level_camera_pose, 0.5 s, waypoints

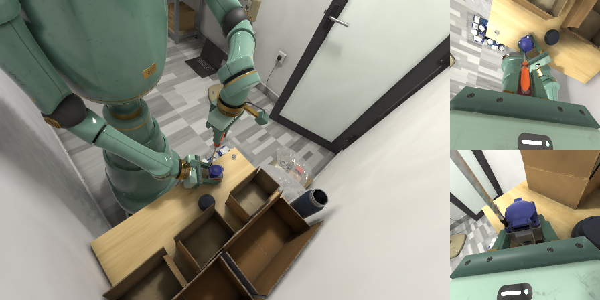R 99 692 346, 90 41 15, 16 1 -99, 51. L 79 468 360, -1 100 0, -58 0 -81, 23. Base. Camera 1461, 16 82 55, 98 -20 0
R525673337590541515516501401051 L520617340499600500442500419023 B500500500

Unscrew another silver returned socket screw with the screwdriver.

R525673337590541514515501401041 L520617341499600500536500407000
